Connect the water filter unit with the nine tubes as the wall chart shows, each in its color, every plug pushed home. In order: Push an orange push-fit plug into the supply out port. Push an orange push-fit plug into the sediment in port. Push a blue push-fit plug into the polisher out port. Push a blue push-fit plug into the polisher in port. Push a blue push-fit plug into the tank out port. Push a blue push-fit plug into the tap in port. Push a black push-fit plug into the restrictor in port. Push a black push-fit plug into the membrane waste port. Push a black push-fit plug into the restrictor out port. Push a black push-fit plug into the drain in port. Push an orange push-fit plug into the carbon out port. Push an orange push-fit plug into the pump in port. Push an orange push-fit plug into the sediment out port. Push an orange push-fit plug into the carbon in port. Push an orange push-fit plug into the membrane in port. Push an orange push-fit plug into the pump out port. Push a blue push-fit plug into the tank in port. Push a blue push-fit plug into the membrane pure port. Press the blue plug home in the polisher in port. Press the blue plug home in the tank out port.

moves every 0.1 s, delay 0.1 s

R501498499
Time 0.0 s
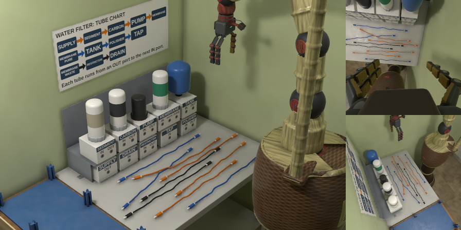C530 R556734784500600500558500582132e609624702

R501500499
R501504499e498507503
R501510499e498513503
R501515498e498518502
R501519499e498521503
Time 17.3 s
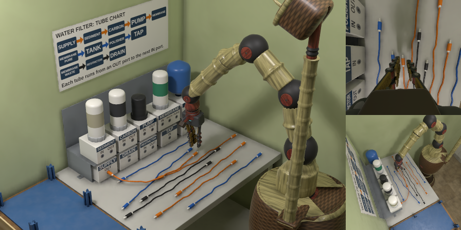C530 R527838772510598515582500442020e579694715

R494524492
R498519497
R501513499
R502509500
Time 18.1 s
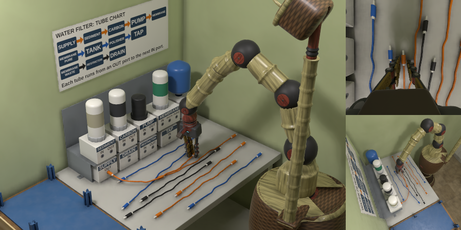C530 R524849769509599514582501443020e572701718

hold
hold
hold
R503502499500500499500
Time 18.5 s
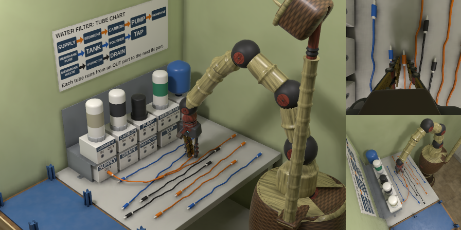C530 R524849769509599515582501443019e572701718

hold
hold
hold
hold
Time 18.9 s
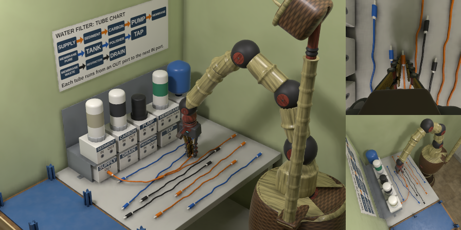C530 R524849770509598515582501443013e572701718

hold
hold
hold
hold
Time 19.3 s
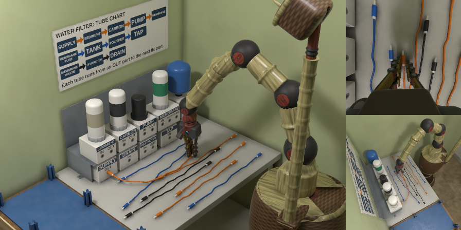C530 R524849770509598515582501443012e572701718

hold
R502491497500499499500
R500478496500497499500
R491462492500492500500
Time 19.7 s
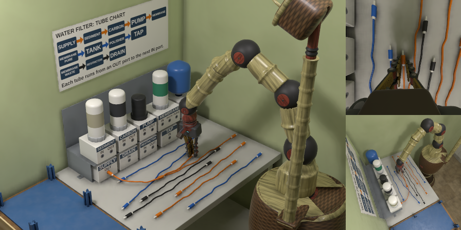C530 R524847769510598515583500444012e573700717

R485454487499487500500
R476451480500482500500
R469455474499479500500
R462462470499478500500
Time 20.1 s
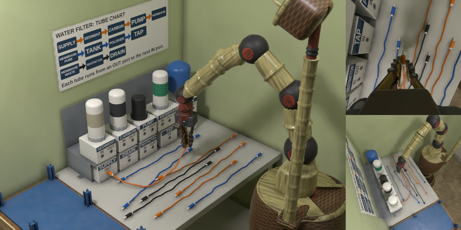C530 R516829762506598517593501463012e578692709

R457469467499477500500
R454478464500477500500
R453484463500477500500
R453489462499477500500
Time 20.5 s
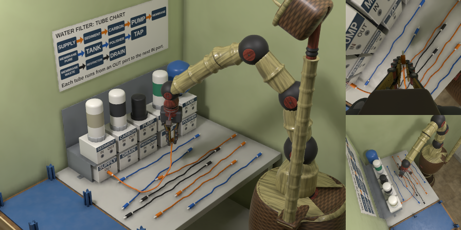C530 R497817748501598518600500495012e577689700

R453492462499477500500
R452494462499477501500
R452494461499478501500
R452494461499478501500
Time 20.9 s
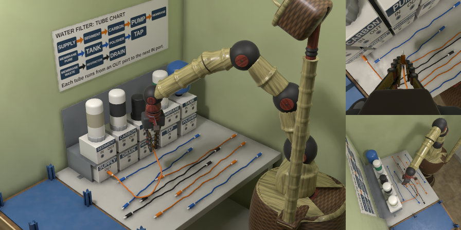C530 R477815731496598517596499529012e568692695

R452493462499477501500
R452494462499477501500
R452495464499478501500
R454500473500481501500
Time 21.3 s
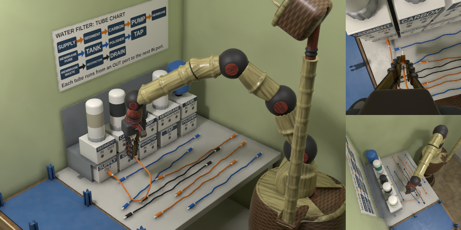C530 R455812714491598515581499558012e558697689

R457506485500485501500
R467511498499491501500
R478512508499496502500
R491507509
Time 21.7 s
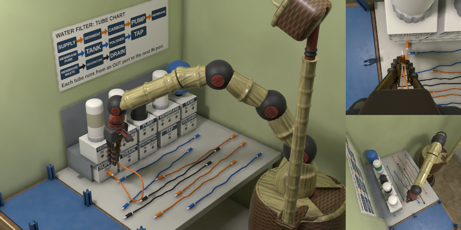C530 R438816709489599512569499573012e546707687

R499501504
hold
hold
hold
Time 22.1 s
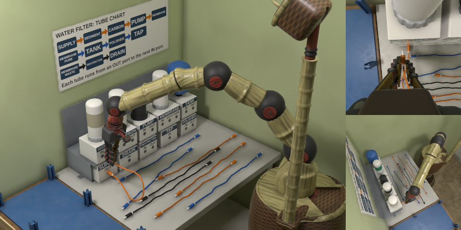C530 R437817710487598512568500573012e544709688

hold
R497498506
R493496509
R491497510
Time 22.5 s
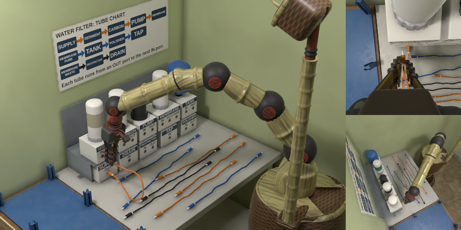C530 R436817712487598512569500573012e543710689

R493498508
R494498508500499500500
R494497508
R492498510501500502500
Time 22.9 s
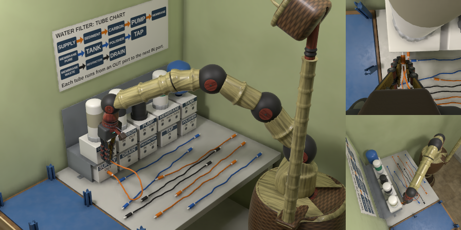C530 R432817715488599512568500573012e540713691

R489498513503500504500
R487497515504500504500
R484497517504500505500
R486496515
